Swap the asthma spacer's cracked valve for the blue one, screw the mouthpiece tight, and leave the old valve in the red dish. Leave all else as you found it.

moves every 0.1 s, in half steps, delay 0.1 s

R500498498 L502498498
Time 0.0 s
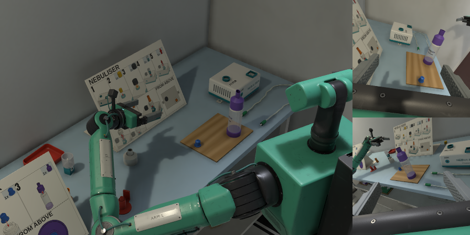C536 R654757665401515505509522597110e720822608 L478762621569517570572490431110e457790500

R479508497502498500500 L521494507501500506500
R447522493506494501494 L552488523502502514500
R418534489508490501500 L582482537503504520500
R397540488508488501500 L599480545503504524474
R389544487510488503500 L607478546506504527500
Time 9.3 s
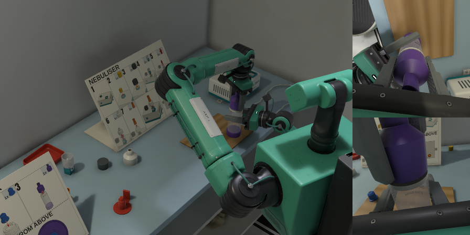C536 R552793656409513539539500592051e652851590 L562780653501600500452500588051e501710583

hold
hold
hold
R502502498 L501500496500510500500
R502502498500496500500 L501500496498548500500
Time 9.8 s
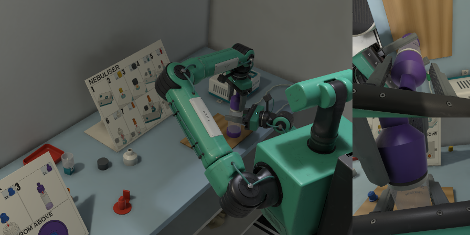C536 R553793656409512539539500592051e653851590 L562780653500600500451500587066e501710583

R499502496500492500500 L500498498498588500500
R499502496500490500500 L500498500500608500500
R499502496500488500500 L500500498500610500500
R499502496500488500500 L502500498500610500500
R500502498500488500500 L502498498500612500500
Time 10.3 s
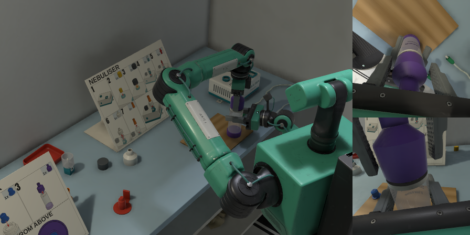C536 R553793655406512532532500595051e656850594 L561780653500600500525500597066e498716584

R498500498500488500500 L500500498498612500500
R498500498502488500500 L500500500498610500500
R499500496502488500500 L502500498500612500500
R499500494500488500500 L501498496500612500500e497516505
R499500494500488500500 L501498496500610500500
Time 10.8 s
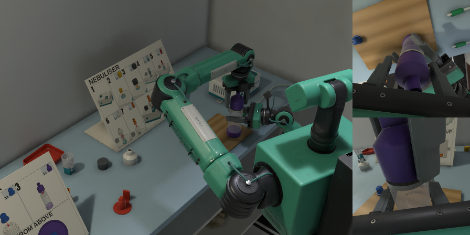C536 R552793654403512522522500598051e660848600 L562780653500600500596500526066e496724586

R499500496500488500500 L500498500500612500500
R499500496500488500500 L500498498498612500500
R499500496500490500500 L500498498498612500500
R499500496500490500500 L502498498500610498500
R499500494500488500500 L500500498500610500500
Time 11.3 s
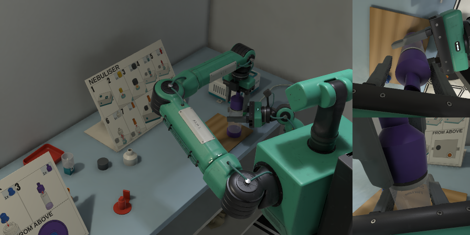C536 R552793654401512512512500599051e664846605 L562780653500600500571500430066e496728587

R499500494500488500500 L500498498500612500500
R499500496500488500500 L500498498498612500500
R499500496500488500500 L500498498498610500500
R499500496500488500500 L500500498500612500500e501512504
R499500494500488500500 L499500496500612500500
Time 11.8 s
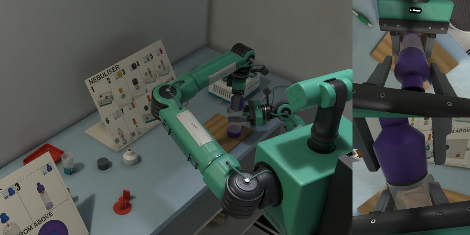C536 R552793653401512501501500600051e666844610 L562780653500600500475500403066e495734588

R499500494500488500500 L499498496498612500500
R497500494500490500500 L500498498498610500500
R499500496500490500500 L502498498500610500500
R499500494500488500500 L500498498500612500500
R499500494500488500500 L500498498498612500500
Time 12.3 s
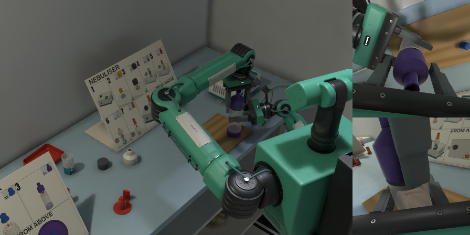C536 R552793652401512491491500600051e667842613 L562780653500600500404500473066e495737589

R499500496500488500500 L500498498498610500500
R499500496500488500500 L500498498500604500500
R499500496 L499500496500566500500
hold
L500498498
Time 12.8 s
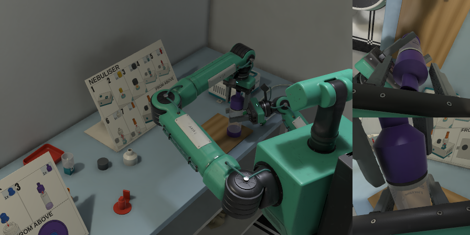C536 R552793651403512481481500598051e667840617 L562780653500600500419500559066e495740589

L500498498500500500475
hold
hold
hold
L498498498500492500500
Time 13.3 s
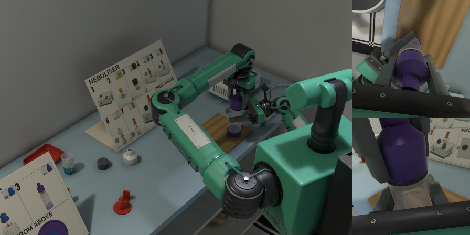C536 R552793651403512481481500598051e667840617 L562780653500600500420500560051e495740589

R500500498500504500500 L498498498502452500500e500490498
R500500498500510500500 L498498498502412502500
R500500500500512500500 L498498498502392502500
R500500500500512500500 L498498500502388502500
R500500500500512500500 L498498500502386502500
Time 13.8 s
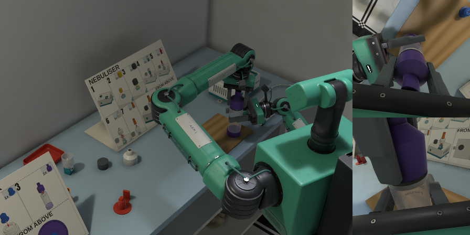C536 R552793652402512486486500599051e667841615 L562780653500600499401500511051e495737589

R500500500500512500500 L498498500502386502500
R502500500500512500500 L498498500502386502500
R502500500500512500500 L498498498502388502500
R502500500500512500500 L498498498502388502500
R502500500500512500500 L496498499502386502500
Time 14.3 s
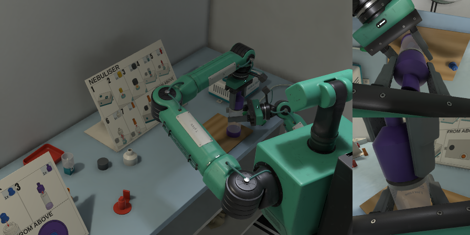C536 R552793653401512497497500600051e667843612 L562779653501600499441500419051e495735588

R502500500500512500500 L496498499503386504500e504478497
R502500500500512500500 L496498499503388504500
R502500500500512500500 L498498498502386502500
R502500502500512500500 L496498499502386502500
R502500502500512500500 L496498499500386502500
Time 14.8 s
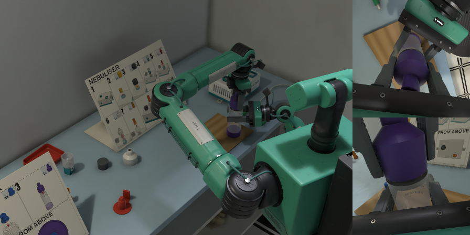C536 R552793653401512507507500600051e666845608 L562779653501600500540499408051e495730588

R504500501500512500500 L496498499500388502500
R504500501500512500500 L498498498502388502500e505474495
R504500501500512500500 L498498498503386504500
R504500501500512500500 L498498498500386502500
R504500501500512500500 L496498499500386502500
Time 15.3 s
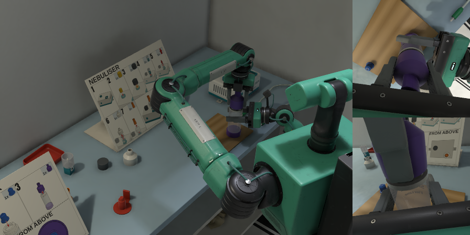C536 R552793654402512517518500598051e663847603 L562779653501600500599499489051e496725586

R502500502500514500500 L496498499500388502500
R504500501500514500500 L496498499501388504500
R504500501500512500500 L498496498501386504500
R504500501500512500500 L498494498500386502500
R504500499500512500500 L498494498500388502500
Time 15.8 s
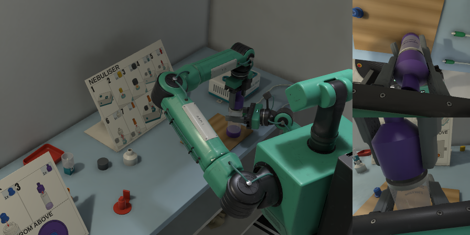C536 R552793655405512528528500596051e659849598 L562779653501600500559500581051e497719585

R504500499500512500500 L497492496500386502500e515464492
R504500499500512500500 L498490498500386502500
R506500499502512500500 L498488498500396502500
R504502499 L498490498500434502500
R504500497500502502500 L498496500502474502500
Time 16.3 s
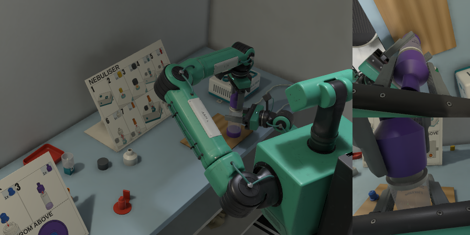C536 R552793656408513538538500592051e654851592 L562778653501600499462501593051e501711583

hold
L500498498
L499492496
L498464498500502500500
L490434499500506500500
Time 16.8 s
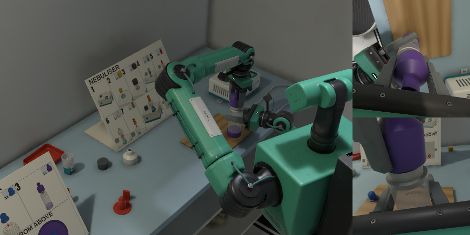C536 R553793656409512539539500592051e654851591 L561777653500600500452500588051e501709582

L464424501500518500500
R500502498 L438438503500532500500
L428484502498542500500
L434532501498548500500
L446578502500550500500
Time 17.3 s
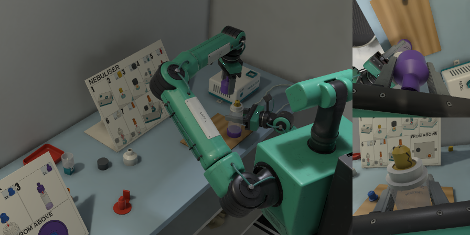C536 R553793656409512539539500592051e655851591 L550763654500600500472500596051e496707577

L458606502500548500500
L464618501500546500500
L468618500500546500500
L472606500500542500500
L476592499500536500500
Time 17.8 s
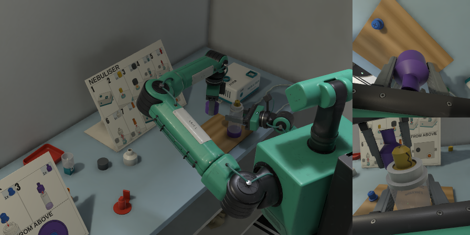C536 R553793656409512539539500592051e655851591 L538791655500600500517500599051e486724578

L482572499502526500500
L490556497502516500500
L496546499500508500500
L498540500
L500524500500502500500
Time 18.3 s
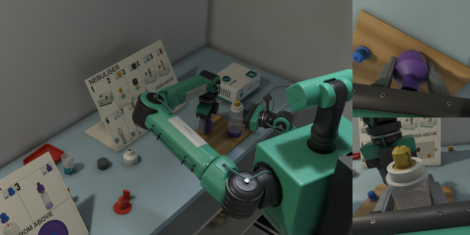C536 R553793656409512539539500592051e655851591 L533811655500600500538500592051e483735579

hold
hold
L500502498500500500521
hold
hold
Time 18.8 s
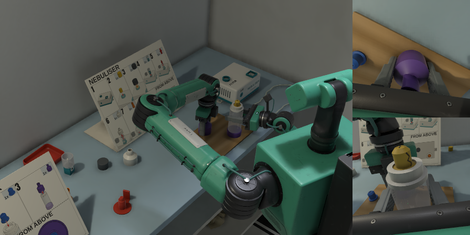C536 R553793656409512539539500592051e655851591 L533813655501600500539499592051e482737579

L502498498
L502492498
L502464498e504476497
L500432500
L502404500500508502500
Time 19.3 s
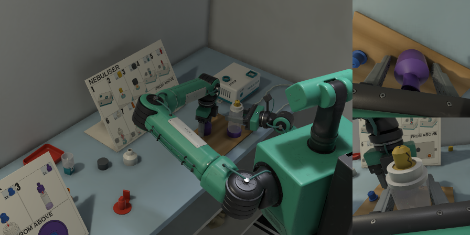C536 R553793656409512539539500592051e654851591 L533811655501600500539500592072e483735579

L500390500502518502478
L500384500506536501500
L502386500508554501500
L514398500508562503500
L528414500509564505500
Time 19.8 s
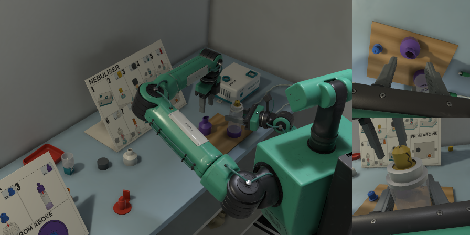C536 R553793656409512539539500592051e655851591 L533782656500600504562497579050e483722574

L550438497509566505500
L568460493509566507500
L585482490509564509500
L596498491507560509500
L582506493507548507500e534496526
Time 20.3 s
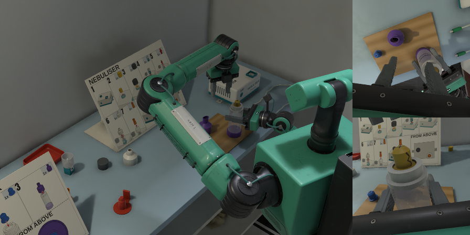C536 R553793656409512539539500592051e655851591 L548768654499599513596497528050e487717576

L560506494505534503500
L531502494502518502500
hold
hold
hold
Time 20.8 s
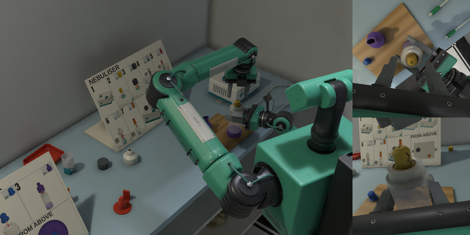C536 R553793656409512539539500592051e654851591 L562769653499599517600500501050e493716580

L502518498500500500486
L504538497
L504544499
L504538497
L504522497
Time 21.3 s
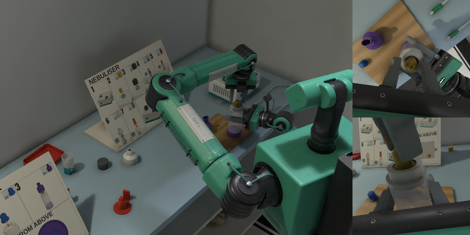C536 R553793656409512539539500592051e654851591 L562776653499599517600500501036e493719581

L502506498
hold
L500498498500500500480
hold
L500498498
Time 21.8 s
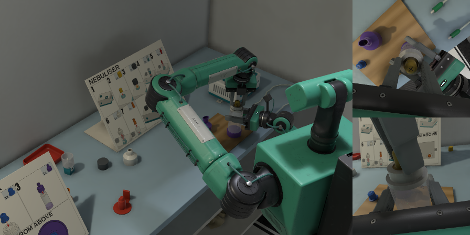C536 R553793656409512539539500592051e654851591 L562778653499599517600500501024e493720582

hold
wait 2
L494478497500498500500
L481458493500494500500
L449456485500488500500
L418466477500484500500
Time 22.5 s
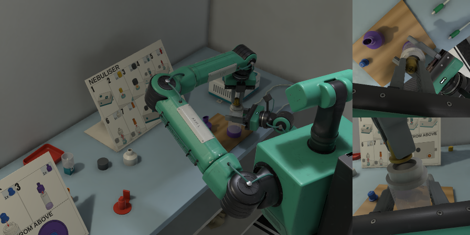C536 R553793656409512539539500592051e654851591 L561774653499599517600500503019e492719580

L395472470498480498500
L386476467498478500500
L384480468498476500500e444494433
L384486468498476500500
L384492468498476502500
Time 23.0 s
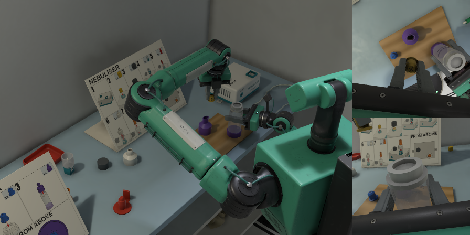C536 R553793656409512539539500592051e655851591 L533767646497599516598500522019e476717564

L384496468498476502500
L385496470498478502500
L384498468500478502500
L384498468500476502500
L384498468500476502500e474510445
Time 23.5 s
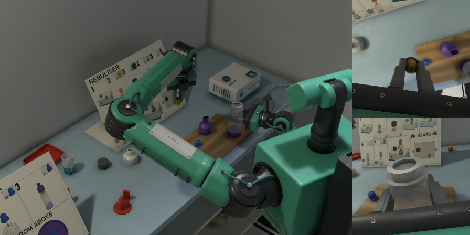C536 R553793656409512539539500592051e655851591 L501766637493599514590501543019e464720546

L385498470500478502500e479508448
L385498470500478502500e479512454
L385498470500476502500e482514458
L385498470500476502500e485516464
L385498470500476502500e488516471
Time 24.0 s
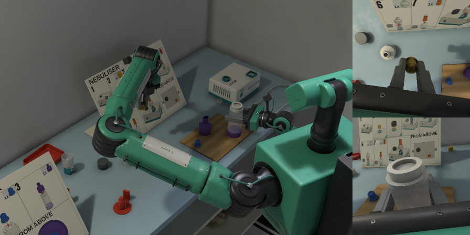C536 R553793655409512539539500592051e655851591 L468766629489599512579502562019e457723531

L385498470500476502500e492508473
L385498470501476504500
L385496470501478504500
L385498470503478504500
L385500470503476504500
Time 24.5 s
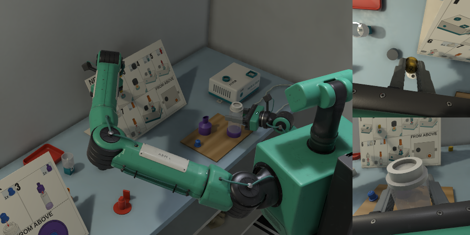C536 R553793655409512539539500592051e655851591 L436766621486599509563502578019e455726524

L387512469503476504500
L391526471503476506500
L399548474503476506500
L408564477503474504500
L418580479503476504500e497530521
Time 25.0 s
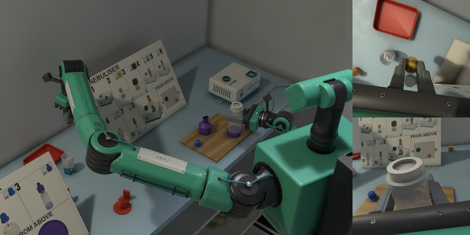C536 R553793655409512539539500592051e655851591 L405772613481598507544502590019e454731524

L427588482503476506500
L433590483503478506500
L437588485503480504500
L454572488503484504500
L473552494503490504500
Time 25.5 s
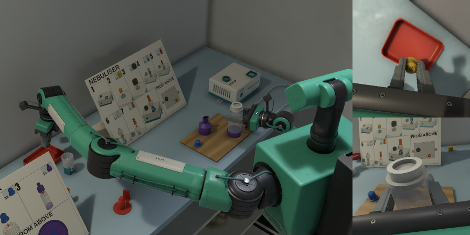C536 R553793655409512539539500592051e655851591 L384796607478597504523501597019e453741529

L490526497
hold
hold
L504496499
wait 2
L504496501
L506496501
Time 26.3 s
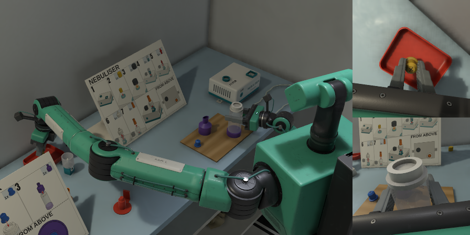C536 R553793655409512539539500592051e655851591 L380804606476597505519500598019e453745531

L506496501
hold
hold
L502518502
L503538504
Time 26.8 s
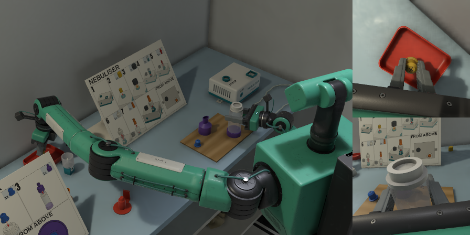C536 R553793655409512539539500592051e655851591 L381804607476597505519500598019e453745531

L503546506
L505538505
L505522503
hold
hold
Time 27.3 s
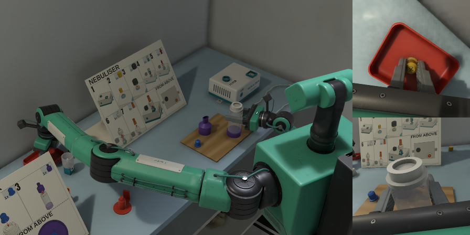C536 R553793655409512539539500592051e655851591 L381814608476597504519500598019e453749533

L504498499500500500519
hold
hold
hold
L502492498
L506464499
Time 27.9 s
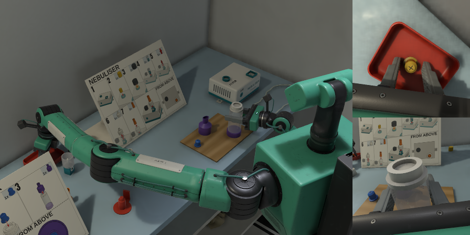C536 R553793655409512539539500592051e655851591 L381814608476597504519500598038e453749533

L514432502502504500512
L544416508504516497500
L572418512505528495500
L593424515505534495500
L603432518505538495500e497470450
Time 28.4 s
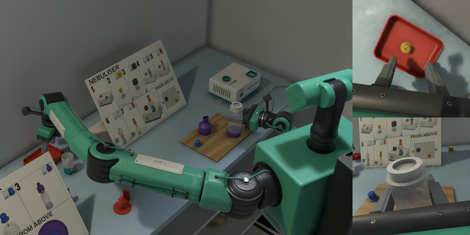C536 R553793655409512539539500592051e655851591 L389798610479597510530497595050e452742525

L614448522507540495500e499478452
L622466523510540497500
L626484523510540497500
L628494522510538499500
L628498522510538499500
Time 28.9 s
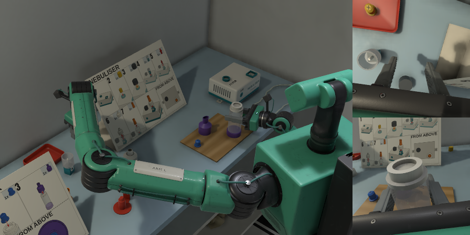C536 R553793655409512539539500592051e655851591 L419786615486596523562490578050e451738512

L628498522510538501500e500498488
L629498524510538501500
L631498524512538502500
L628500522512536502500
L626500523513536504500
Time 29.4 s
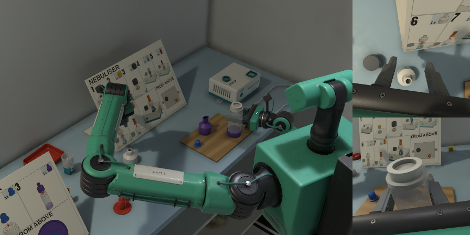C536 R553793655409512539539500592051e654851591 L453785622495593536585485551050e451739508

L629498524515538504500e501496522
L628496522515536506500
L626500521515534508500
L624508523515536508500
L622522521517536508500e504504546
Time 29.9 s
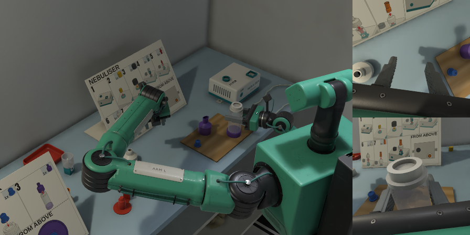C536 R553793655409512539539500592051e655851591 L487785628503587548597487518050e451738514

L618536520518536510500e505508550
L610548519518534510500e508516557
L600558518518532510500e508526557
L578552511515524508500
L555538506511516507500
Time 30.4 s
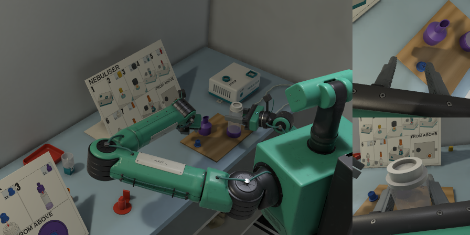C536 R553793655409512539539500592051e654851591 L517796634513580559599496485050e453741528

L529518504506510503500
hold
L502498500500500500500
hold
L502502500500500500486
